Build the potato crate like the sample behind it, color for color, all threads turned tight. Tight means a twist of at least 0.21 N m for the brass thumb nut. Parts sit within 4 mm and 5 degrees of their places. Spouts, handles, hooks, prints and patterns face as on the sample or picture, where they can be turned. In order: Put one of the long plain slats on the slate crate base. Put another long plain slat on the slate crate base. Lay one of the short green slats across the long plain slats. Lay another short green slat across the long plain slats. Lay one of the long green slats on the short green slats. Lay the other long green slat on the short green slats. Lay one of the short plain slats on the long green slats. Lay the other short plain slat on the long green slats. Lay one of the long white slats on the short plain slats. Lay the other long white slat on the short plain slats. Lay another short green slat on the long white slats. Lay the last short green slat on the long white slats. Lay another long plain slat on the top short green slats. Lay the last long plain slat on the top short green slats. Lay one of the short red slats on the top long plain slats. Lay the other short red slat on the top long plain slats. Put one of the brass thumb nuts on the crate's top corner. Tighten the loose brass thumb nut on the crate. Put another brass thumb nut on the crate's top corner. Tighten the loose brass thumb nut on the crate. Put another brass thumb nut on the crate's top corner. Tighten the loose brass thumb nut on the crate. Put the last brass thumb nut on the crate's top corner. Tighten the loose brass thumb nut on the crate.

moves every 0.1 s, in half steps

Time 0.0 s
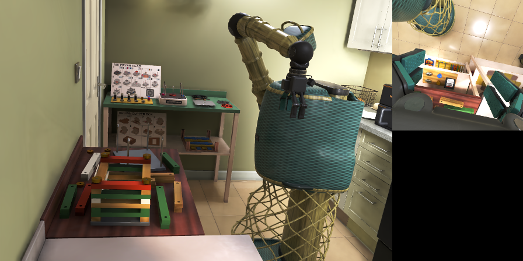C517 R596574572500600500509500400112e553496682

hold
R500496500
R500484500e500486500
R500470500e500468500
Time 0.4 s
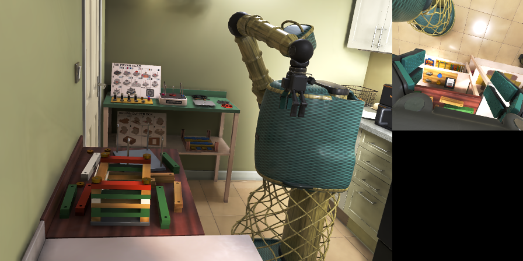C517 R596572572500600500509500400112e553495682

R502458501e500458500
R502452501e500458500
R500448500e501458503
R500456500e500460500
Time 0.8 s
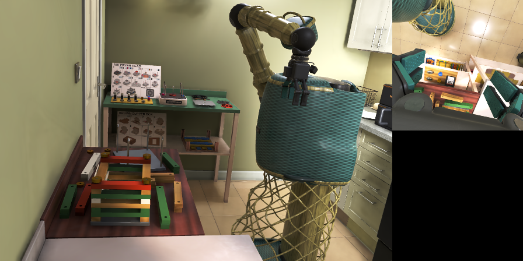C517 R596561572500600500509500400112e553485682

R500460500e500460500
R500460500e500460500
R500460500e500460500
R500464500e500460500
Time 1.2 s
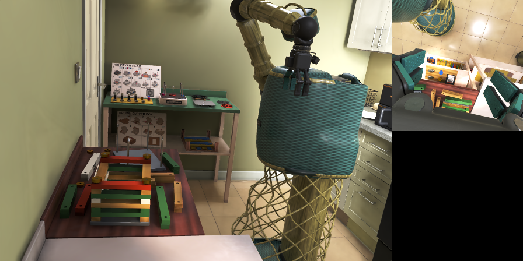C517 R596552572500600500509500400112e553477682

R500464500e500460500
R500460500e500460500
R500460500e500460500
R500466500e498460499
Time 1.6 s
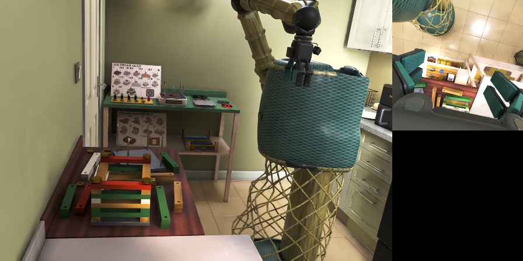C517 R596544572500600500509500400112e553468682

R500476500e499466497
Re499482497
hold
hold
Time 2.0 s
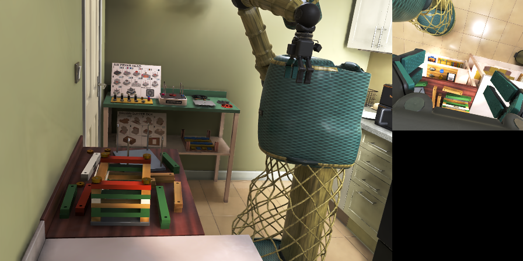C517 R596542572500600500509500400112e553463682

hold
hold
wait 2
R499500502 B500500501
B500500502
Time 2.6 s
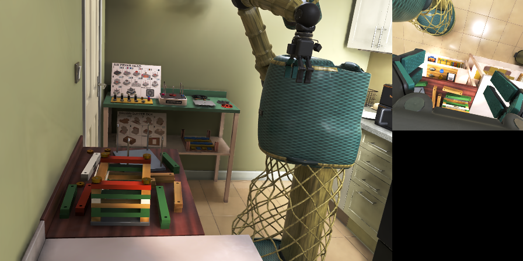C517 R596542572500600500509500400112e553463682

B500500503
R498498499 B500500504
R497498501500502500500 B500500505
R495500502 B501500505
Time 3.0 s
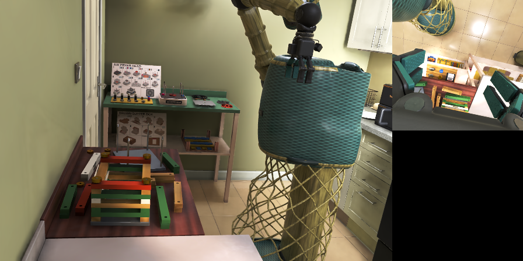C517 R597542571500600500510500400112e553463681

R494500504500502500500 B501500506
R492500504500502500500 B500500507
R493500502500502500500 B500500507
R494500504500502500500 B501500508
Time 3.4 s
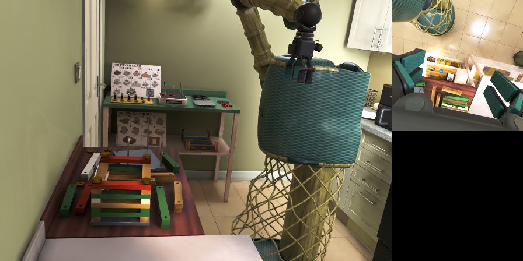C517 R597542571500600500510500401112e552463681

R490500505500504500500 B501500509
R488500504 B500500510
R490500505500504500500 B500500510
R491500507 B501500511
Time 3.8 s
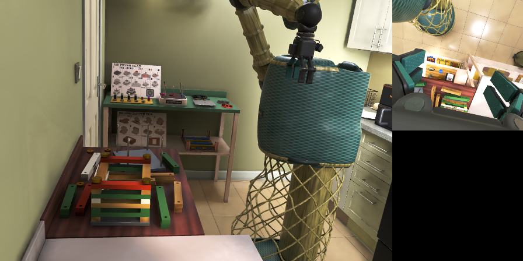C517 R598542571500600500510500401112e550463680

R487498506500504500500 B501500512
R483498506500504500500 B501500513
R485500507500504500500 B501500513
R486500508500506500500 B500500514
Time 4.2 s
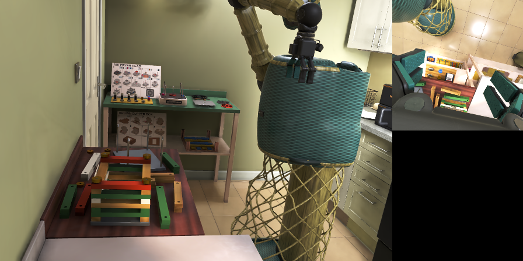C517 R598542571500600500511500401112e548463678

R485500507500506500500 B500500514
R483500506500506500500e501494513 B501500515
R480500508500506500500e501494515 B501500516
R479498509500506500500 B501500517
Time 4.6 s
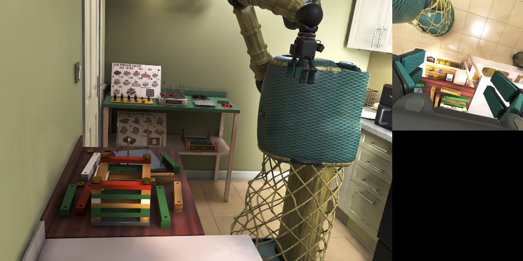C517 R599542571500600500511500401112e547462677

R479498509502506501500 B501500517
R479500509502506501500 B501500517
R478500509500506500500 B501500518
R477500511500506500500 B501500519
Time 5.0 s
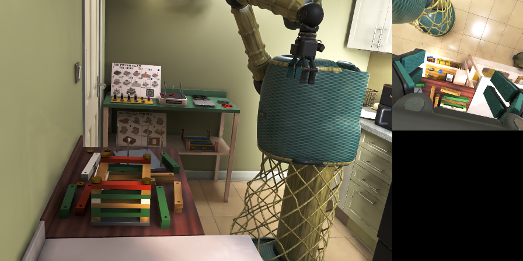C517 R599542571500600500512500401112e544462675

R477500511500508500500 B501500519
R477500511499508502500 B501500520
R477498511499508502500 B501500520
R474498512500508500500 B502500521
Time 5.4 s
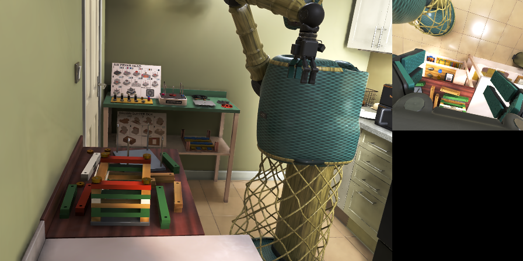C517 R600541571499600500512500401112e541461674

R472500511500508500500 B502500521
R472502511500508500500 B501500522
R474500512500508500500e493494523 B501500522
R474498512500508500500 B501500522
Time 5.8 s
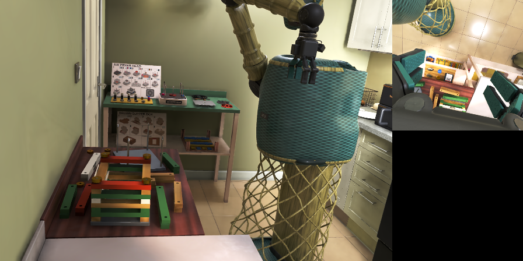C517 R600542570500600500512500401112e538461671

R472498513502508501500 B501500522
R467500513502508501500 B501500523
R470502512500510500500 B502500524
R472500513500510500500 B502500524
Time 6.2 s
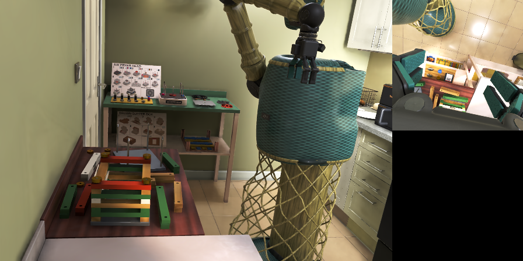C517 R600542570500600500513500401112e535461669

R470498512500510500500 B501500524
R469500514500510500500 B501500524
R469500514500508500500 B501500524
R469500514500508500500e492494527 B502500524
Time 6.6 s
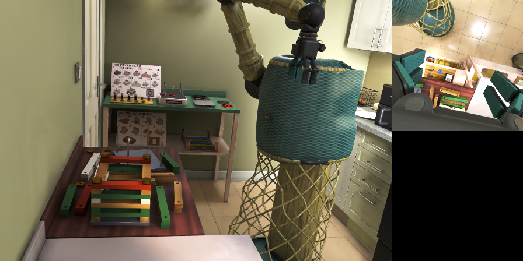C517 R600542570500600500513500401112e531461666

R469500514500510500500e494492528 B502500525
R470498512499510502500e488496526 B501500525
R470500512499510502500e485500522 B501500525
R467500513502510501500e486500525 B502500525
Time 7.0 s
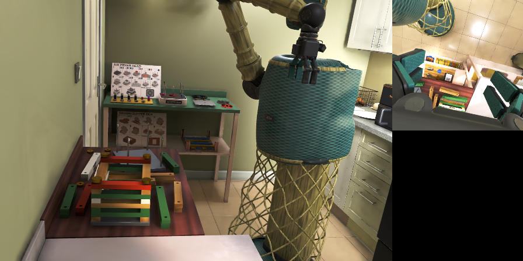C517 R601542570500600500513500401112e528460664

R465500513502510501500 B502500525
R465500513500510500500 B501500525
R468498516500510500500 B501500525
R468498516500510500500 B501500525
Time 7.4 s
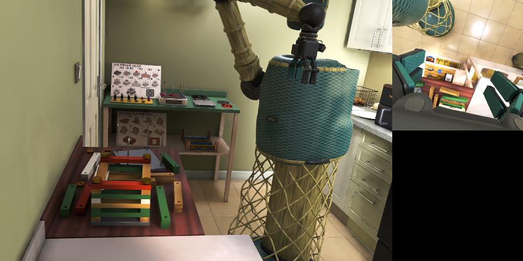C517 R600542570500600500513500401112e525460661

R467500513500510500500 B502500525
R467500513500510500500 B502500525
R467500513500510500500 B501500525
R469500514499510502500e488496527 B501500525
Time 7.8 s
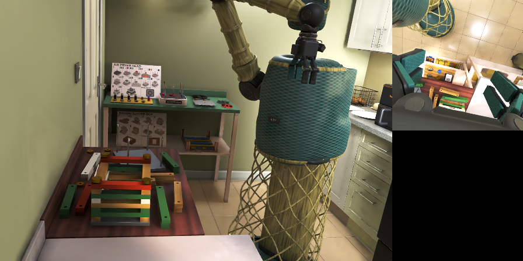C517 R600542570500600500513500401112e521460658

R469500514501510503500e489494528 B502500524
R467500513502510501500e485498529 B502500524
R466500511500510500500e481500527 B501500525
R467500513500510500500e481500527 B501500525
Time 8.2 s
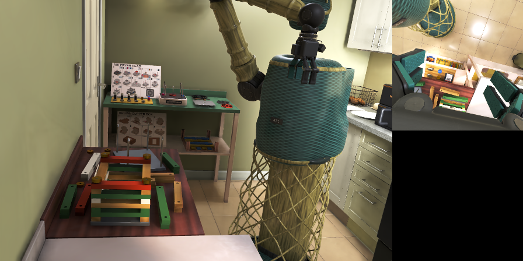C517 R600542570500600500513500401112e518460655

R471498515500508500500 B501500524
R471500515500508500500 B501500523
R467500513500510500500 B502500523
R467500513502510501500 B502500523
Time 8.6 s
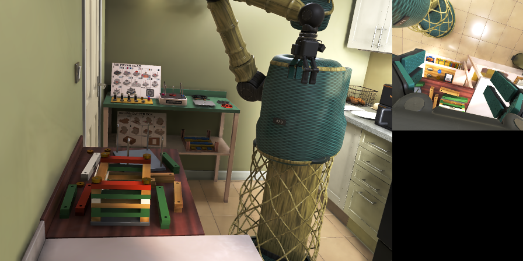C517 R600542571500600500513500401112e514460652

R470500512502510501500 B501500523
R472500513499510502500 B501500522
R472498513499508502500 B501500522
R472498513500508500500 B501500522
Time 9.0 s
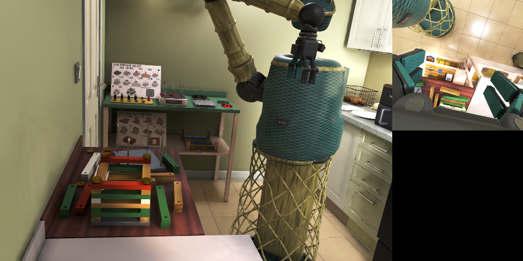C517 R600541571500600500513500401112e511461649

R472500511500508500500e486500527 B501500521
R472500511500508500500e488500527 B502500520
R474500514500508500500 B502500520
R472500511502508501500 B501500520
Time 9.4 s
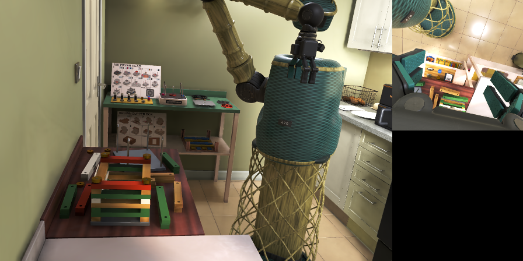C517 R599542571500600500513500401112e508461646

R472500511502508501500 B501500519
R477500511500508500500 B501500519
R477500511500508500500 B501500518
R477500511499508502500 B501500518
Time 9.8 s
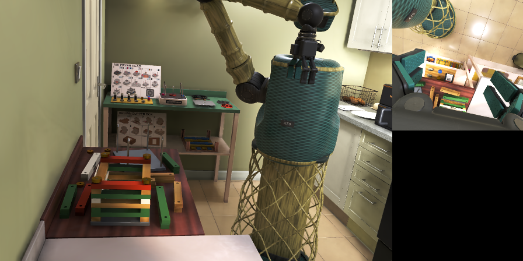C517 R599542571500600500512500401112e506462643

R475498510499508502500 B501500517
R478498509500508500500 B501500516
R479500509500506500500 B501500516
R479500509500506500500 B501500515
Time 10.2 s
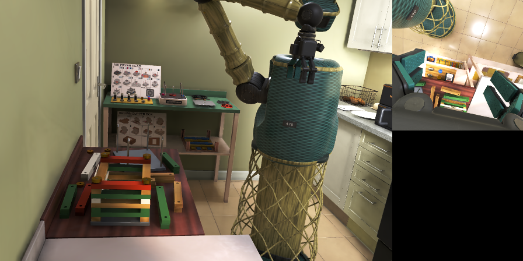C517 R599542571500600500512500401112e503463641

R479500509500506500500 B501500514
R479500509502506501500 B500500514
R482500508502506501500 B500500514
R485500507500506500500 B501500513
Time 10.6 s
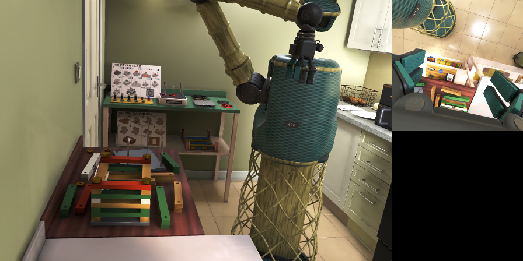C517 R598542571500600500511500401112e501465639

R485500507500506500500 B501500511
R483498506500506500500e492500521 B501500511
R485498507 B501500510
R486500508499504502500 B500500510
